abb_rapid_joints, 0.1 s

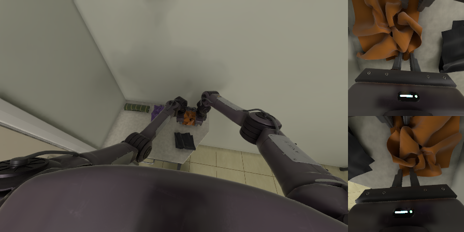R joints 61 6 -88 36 -63 -13 28, 560 -88 814, 1 5 -100, 100 -6 1, 19. L joints 31 -9 -17 45 -17 -75 -53, 561 25 814, 0 -6 -100, -100 -3 0, 20. Torso joints 865. Base. Head 9 57. Camera 125 10 1562, 53 8 -84, 15 -99 0
T_ROB_R: MoveAbsJ [60.8,6.5,-88.4,35.8,-62.8,-12.7,28.4], vmax, fine, tool0;
T_ROB_R: g_MoveTo 18.8;
T_ROB_L: MoveAbsJ [31.0,-9.3,-16.8,45.0,-16.7,-75.0,-53.1], vmax, fine, tool0;
T_ROB_L: g_MoveTo 20.3;
Set_torso [864.8];
Set_base [0.0,0.0,0.0];
Set_head [8.7,57.2];

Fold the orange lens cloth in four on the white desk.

T_ROB_R: MoveAbsJ [60.6,6.0,-88.5,34.8,-62.9,-12.2,27.9], vmax, fine, tool0;
T_ROB_R: g_MoveTo 18.6;
T_ROB_L: MoveAbsJ [31.1,-9.4,-16.7,44.6,-16.7,-74.9,-53.2], vmax, fine, tool0;
T_ROB_L: g_MoveTo 20.2;
